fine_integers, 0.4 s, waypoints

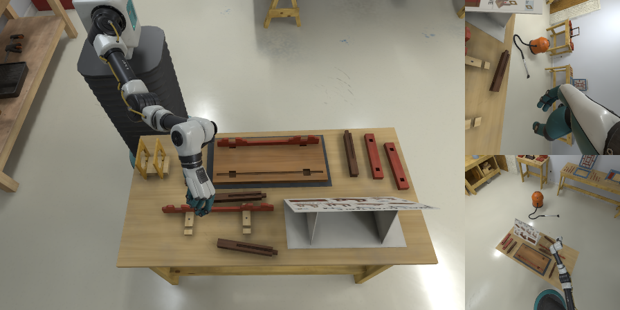R 361 -815 282, -43 -36 -83, 72 -69 -8, 29, tips 15 25 125, 24 69 126, 7 69 125, -10 41 66, -22 39 59. Base. Camera 522 -1174 1156, -4 52 -85, 100 -1 -6
36084,-81505,28180,26161,11524,-8402,2881,1501,2497,12480,2391,6892,12556,689,6865,12497,-1022,4059,6625,-2170,3891,5907,0,0,0

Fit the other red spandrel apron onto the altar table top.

36169,-81472,28186,26157,11518,-8422,2875,1494,2511,12479,2371,6966,12538,686,6870,12494,-1028,4056,6630,-2131,3884,5859,9103,3833,-956
